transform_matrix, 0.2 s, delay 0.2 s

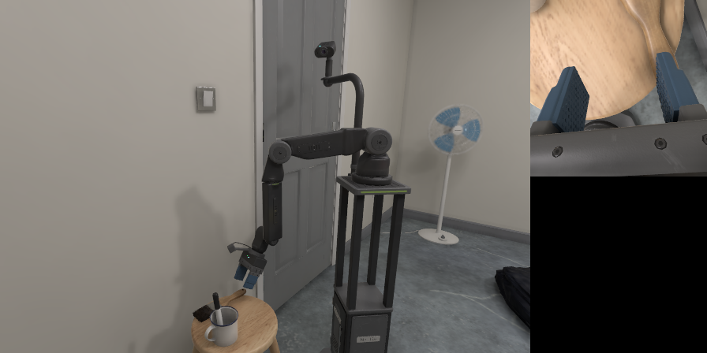R 447 -12 538, 44 29 -85, 47 -88 -6, 62. Camera 444 931 1148, -8 -97 -22, -100 8 0
matrix: 0.770 0.467 0.436 0.447 0.372 -0.882 0.288 -0.012 0.519 -0.060 -0.853 0.538; gripper: 0.062

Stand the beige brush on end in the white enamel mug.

matrix: 0.763 0.605 0.227 0.433 0.572 -0.796 0.198 -0.059 0.301 -0.022 -0.954 0.526
